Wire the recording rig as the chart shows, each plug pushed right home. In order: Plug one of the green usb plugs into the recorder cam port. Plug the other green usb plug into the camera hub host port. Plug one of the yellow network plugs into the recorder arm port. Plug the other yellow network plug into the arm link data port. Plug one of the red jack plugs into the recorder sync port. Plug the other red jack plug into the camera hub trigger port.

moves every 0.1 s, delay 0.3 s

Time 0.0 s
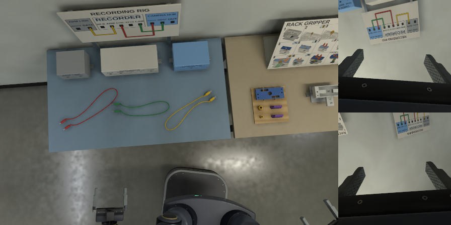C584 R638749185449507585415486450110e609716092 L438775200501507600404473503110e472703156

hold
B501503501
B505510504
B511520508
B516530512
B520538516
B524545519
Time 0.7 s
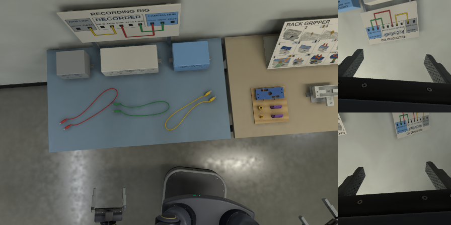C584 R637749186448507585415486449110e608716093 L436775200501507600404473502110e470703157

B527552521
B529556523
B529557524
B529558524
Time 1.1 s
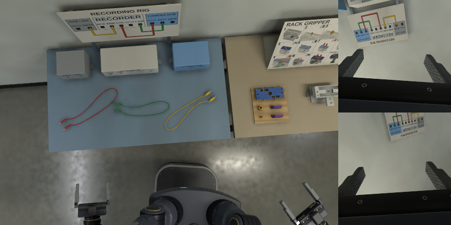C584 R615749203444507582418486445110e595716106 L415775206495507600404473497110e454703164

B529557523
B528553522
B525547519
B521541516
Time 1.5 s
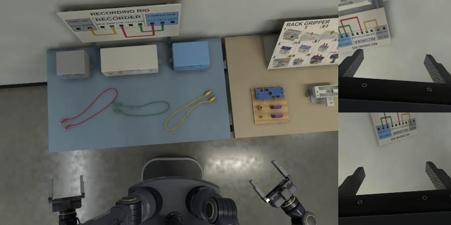C584 R586749223438507578422486439110e573716125 L386775211488507599404473490110e428703172

B517533514
B513524511
B508515506
hold
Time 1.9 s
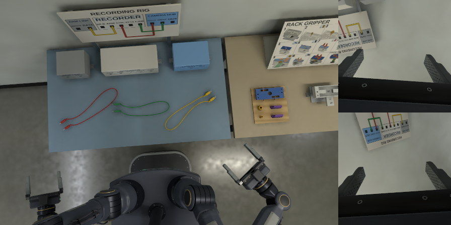C584 R562749237434507574425486435110e553716139 L362775215483507598405473485110e406703178

hold
R502500499
hold
hold
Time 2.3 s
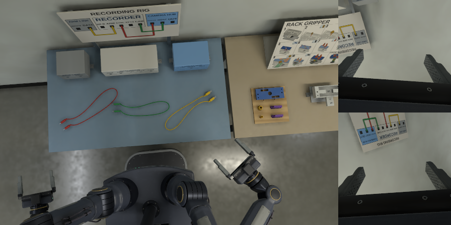C584 R555749241432507573427486434110e546716144 L356775215481507598405473484110e398703179

hold
hold
R491504507503499494460 L507505510498503501460
R480508514507497488460 L515512521496507502460
R470511521511494480460 L523518532494511502460
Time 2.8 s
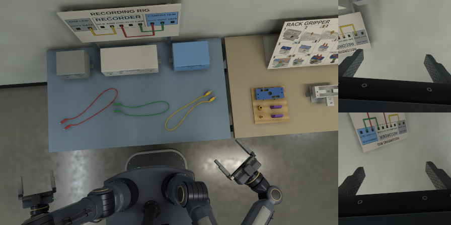C584 R555749241432507573427486434110e546716144 L356775215481507598405473483110e398703179

R463514526515492474500 L530523540491515503460
R459515529517490471460 L534525544489518504460
R458515529519489470460 L535525544489519504460
R459515528520487470460 L534524543489519504465
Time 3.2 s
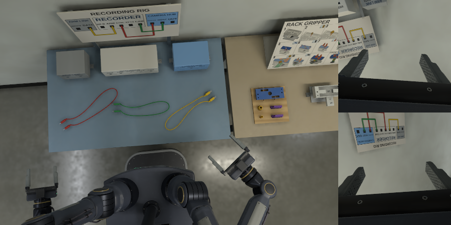C584 R548752246431512571429506430105e548717144 L362780223490512599405470494086e399703179

R459515528520485471468 L534524543488519504500
R460515528521484472500 L533525543487520505500
R460515527522482472500 L533525542487520505500
R461514526521481474500 L532525541488520504500
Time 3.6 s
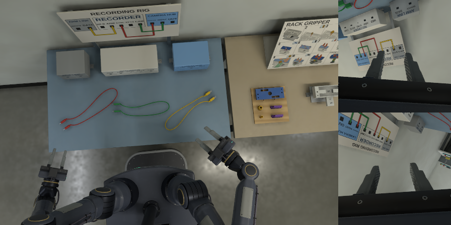C584 R530758259427525564455553428047e556716150 L377791242516527595409466525028e398703179

R461514526522479475500 L533525541488521504500
R462514525522478476500 L532525540487521505500
R464514524522478478500 L531526539487521505500
R464514524523476479500 L531526539488521505500
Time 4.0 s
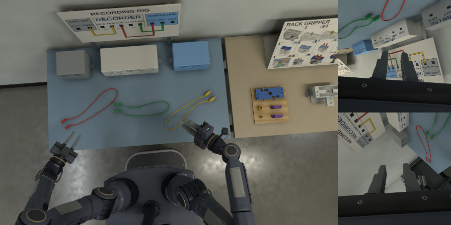C584 R515764269425536555495581441029e563711168 L390800258538543582422467553022e389707183

R465514524523475481500 L530527538488521505500
R466514522522474483500 L529528536487521505500
R467515520522474484500 L528530534487521505500
R470515518522474486500 L526531531488521505500
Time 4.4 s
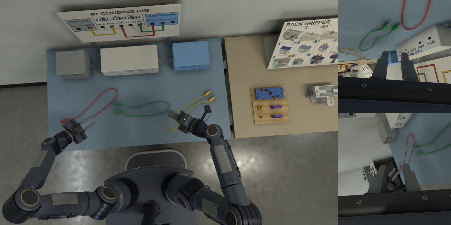C584 R496771282423548541545587482029e556704191 L406814278559562552450477583022e377716199

R475514516520475488500 L522531527489519505500
R482511511515481491500 L516525519492514504500
R490507506509489495500 L509516510495508502500
R496502500505494499500 L504507502498504501500
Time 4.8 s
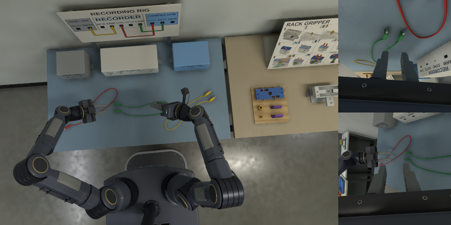C584 R482778292422556528563572531029e543703211 L418827294566573519481492598022e379728227

R499500499502498500500
hold
hold
L500499500
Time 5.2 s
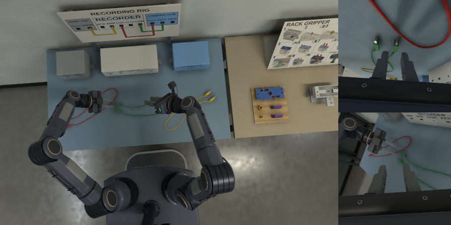C584 R476782295422559520559559554029e538704219 L423835299564577502496501600022e384737240

hold
R501499499
hold
R501498499
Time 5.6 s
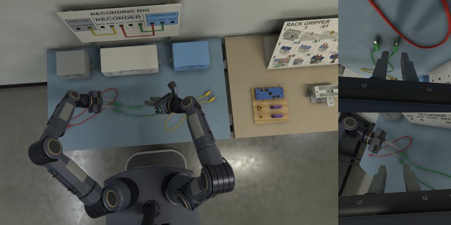C584 R476782295422559521560559555029e538704219 L423835300564577502496500600022e384737240

hold
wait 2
L501507500500498500500
L502515501
L501517500501499500500
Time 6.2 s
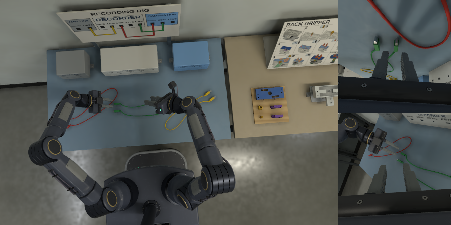C584 R476781295422559521560559554029e539704219 L423835300564577502496500600022e384737240

L500514500501499500500
L501508499
hold
hold
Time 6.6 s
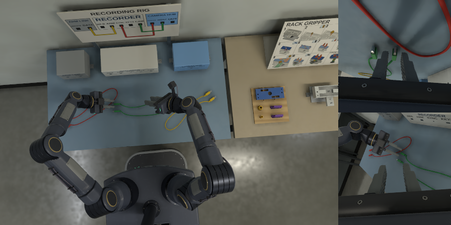C584 R476781295422559521560559554029e539704219 L423841300564576504494500600022e384740242

R501500499 L500501499500500500478
hold
hold
hold
hold
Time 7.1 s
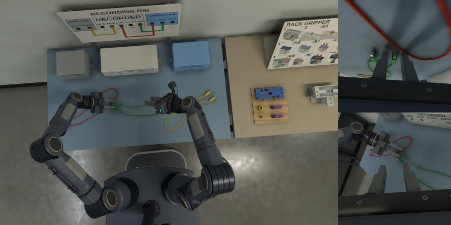C584 R476781295422559521560559554029e539704219 L423842300565576505494499600022e383741242

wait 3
R494504500 L503483499503504499500
R487509502 L507465500508509497500
R481514504 L514455504518518494500
R478517506 L521456506527526490500
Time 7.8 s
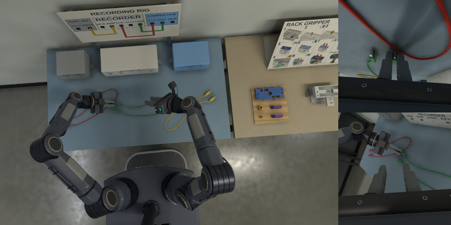C584 R476781295422559521560559554029e539704219 L423842300565576505494499600008e383742242

R475519507 L525458507532529488500
R475519506e480508520 L527462507532529488500
R477518505 L529462506531530488500
R479516505 L529462506531529488500
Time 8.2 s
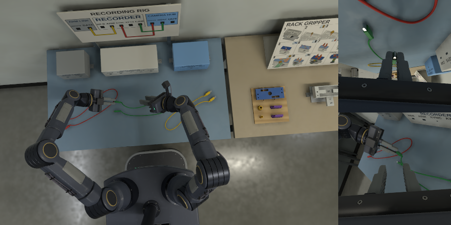C584 R468787297422559520560559555029e534706225 L429825302573569506518473595008e381737237

R485511504 L523468505525523490500
R491507502 L518475503517516493500e500511508
R496503500 L510485501509509497500e500507505
L504494500503503499500
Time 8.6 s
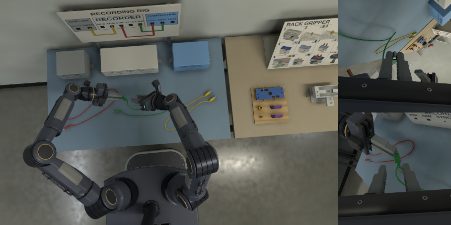C584 R458796300422560520560559555029e527710233 L441809305585553499544430556008e377741237

L501499499
hold
hold
hold
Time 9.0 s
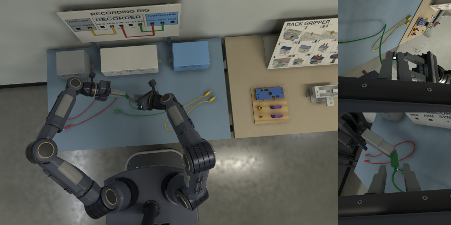C584 R455798301422560521560559554029e525711235 L446802306588548494546419536008e377744239

L501499499
L501499498
hold
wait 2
R494504501502499501500
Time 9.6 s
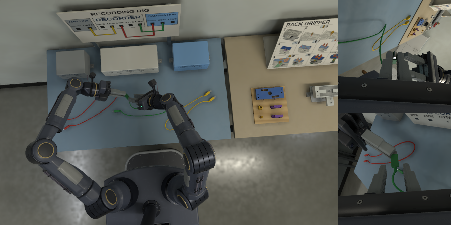C584 R455798301422559521560559554029e525711235 L446802306588547494546419537008e377744239

R487510503503499501500
R486511503502499501500
R489508502
R494504500
hold
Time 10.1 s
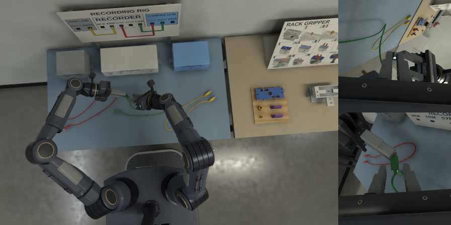C584 R452800302422558521559558556029e524712238 L446802306588547494546419537008e377744239

R501499499
R501499500500500500471
hold
hold
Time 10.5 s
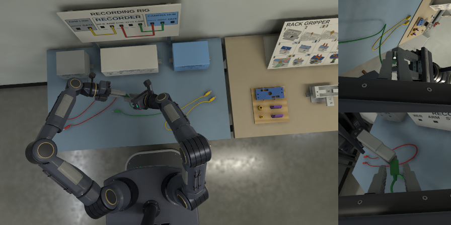C584 R449802303421558521558558557029e522714240 L446802306588547494546419537008e377744239

hold
hold
hold
hold
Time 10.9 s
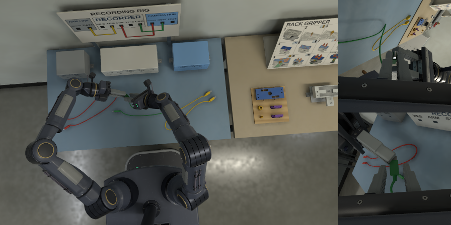C584 R449802303421558521558558557029e522714240 L446802306588547494546419537008e377744239

hold
L501499499500500500514
hold
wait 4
L493495499
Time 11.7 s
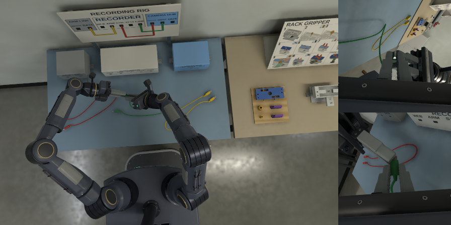C584 R449802303421558521558558557015e522714240 L446802306588547494546419537008e377744239

L479487500
R506505503501504497500 L464488501
R515516512503510491500 L453497502
R524525519505515486500 L447504503
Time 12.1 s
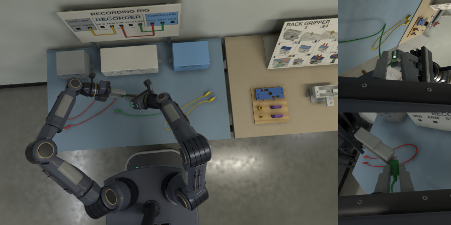C584 R449802303421558521558558557015e522714240 L445801306588547494546419537022e377743239

R530530523506519482500 L444506503
R533531525507522479500 L451505502
R533531526507523478500 L462504501
R533533527507523478500e483516517 L477502500
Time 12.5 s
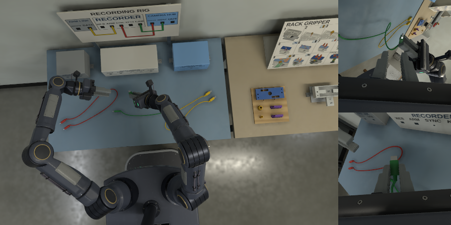C584 R455809308432566533572548550015e520714240 L425799307588547494546419537022e373746236

R531534530507523479500e479525524
R525531529506519483500
R513523524504511490500 L502499499
R505513515
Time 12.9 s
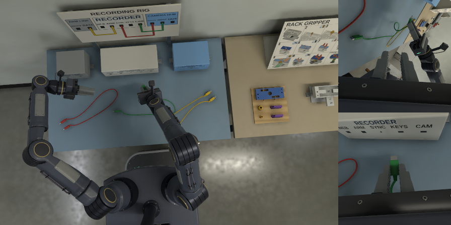C584 R468823320470577557595518526015e513718243 L408801308588547494546419537022e370752237

R502505506500501499500
R501500501
L501499499
hold
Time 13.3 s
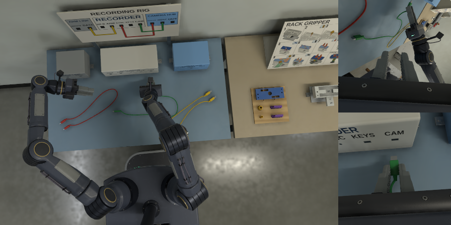C584 R475834330495577564600500508015e504727251 L407801309588547494546419537022e369752237

R501498503
R502497509499501501500
R502497511
R502498511
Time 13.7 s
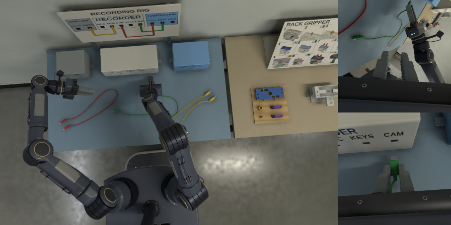C584 R475834331495577564600500508015e504727251 L407801309588547494546419537022e369752237

R500499509
R500499509
R500499509
R501499509501500500500
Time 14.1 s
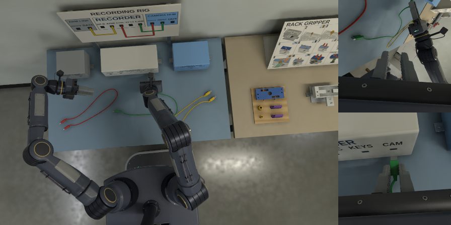C584 R476833335495578563600501507015e507729254 L407801309588547494546419537022e369752237

R501498510
R501498512502500501500
R501498512503500501500
R501498509
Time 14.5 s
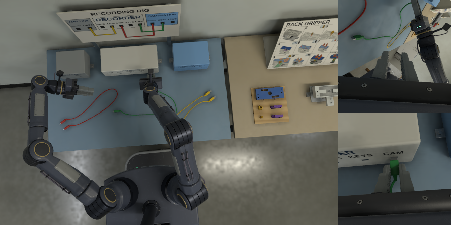C584 R475833339495577563600500507015e509731256 L407801308588547494546419537022e369752237

hold
hold
R501498501501500500500
R502499494
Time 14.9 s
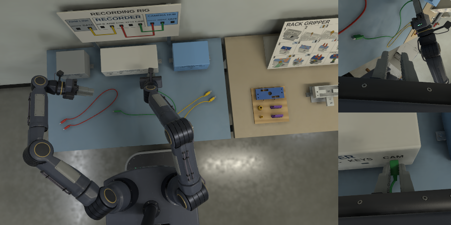C584 R475833341495577563600501507015e509733257 L407801308588547494546419537022e370753237

R501499487
R501500479e489491489
R500500473e488490487
R500500477e488491488
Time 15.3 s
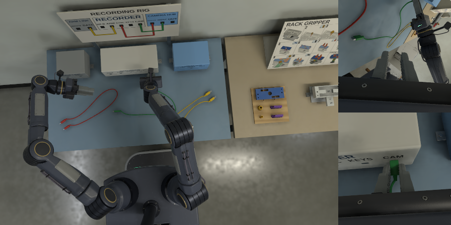C584 R475833340495577564600501507015e509732256 L407802309588547494546419537022e370753238

R501501487e492496494
hold
hold
hold
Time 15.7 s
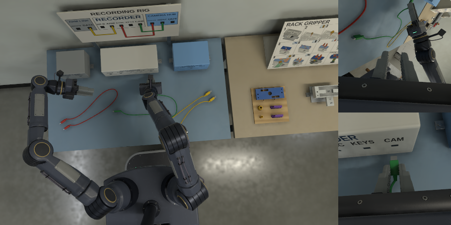C584 R475833332495577564600501507015e503728251 L407801308588547494546419537022e369752237

R502498505499499501500
R503498511
R503499512499500500500
R501499510499500500500
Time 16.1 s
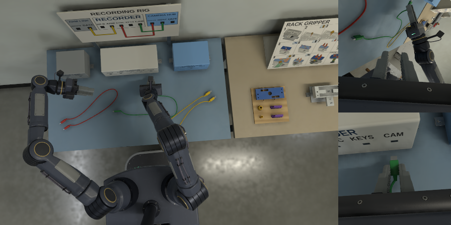C584 R475834331495577564600501507015e503727250 L407801309588547494546419537022e370752237

R500499509
R501499509
R500499509501500500500
R500498509
